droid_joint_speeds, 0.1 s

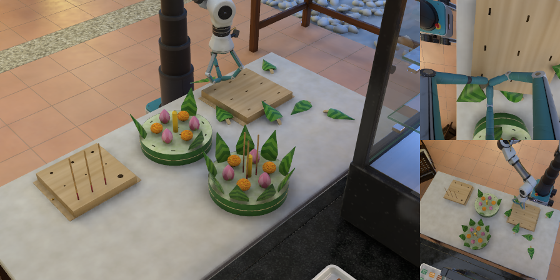R joints 90 44 -119 109 80 -63 87, 534 -204 54, 0 0 -100, 94 -35 0, 4, tips 0 -11 167, 3 2 166, -9 5 167. Torso joints 458. Base. Camera 1703 -1269 1056, -59 51 -62, 66 75 -1

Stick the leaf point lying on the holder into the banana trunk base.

[-0.07, 0.01, 0.05, -0.08, -0.01, -0.01, 1.38, 1.00, 0.000, 0.000, 0.000, 0.000, 0.000, 0.000, 0.000, 0.000, 0.000, -0.002, 0.000, 0.000, 0.00]
